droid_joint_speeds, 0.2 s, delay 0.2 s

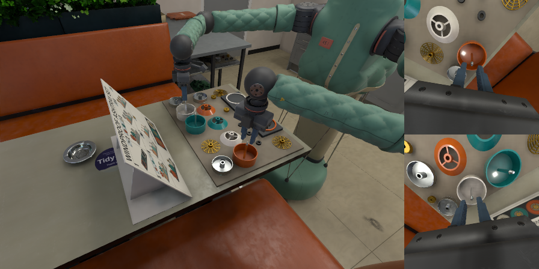R joints 85 42 -82 92 86 -95 79, 859 -226 872, 0 0 -100, 50 87 0, 24. L joints 79 36 -75 97 82 -100 73, 819 129 872, 0 0 -100, -25 97 0, 24. Torso joints 643. Base. Camera 1242 450 1351, -43 -60 -68, -82 57 1

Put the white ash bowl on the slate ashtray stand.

[0.00, 0.00, 0.00, 0.00, 0.00, 0.00, 0.00, 0.78, -0.04, 0.02, -0.10, -0.01, -0.04, 0.12, -0.01, 0.78, 0.000, 0.000, 0.000, 0.00]
